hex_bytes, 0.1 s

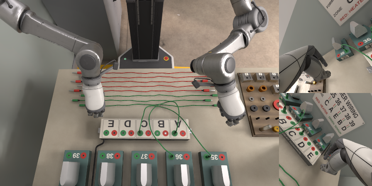R -190 676 228, -23 97 2, 16 6 -99, 8, tips 16 33 134, 17 68 135, 7 47 80, -11 43 71. L 309 677 186, 26 96 -7, -30 15 94, 8, tips 16 -33 135, 17 -68 135, 7 -47 80, -11 -43 71. Base. Camera 844, -3 92 40, 100 4 0

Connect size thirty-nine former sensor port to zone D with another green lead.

79979087480A71A838ECD8008008008008008008008008008008008007CF87C84681A72E86BECF800800800800800800800800800800800800800800800
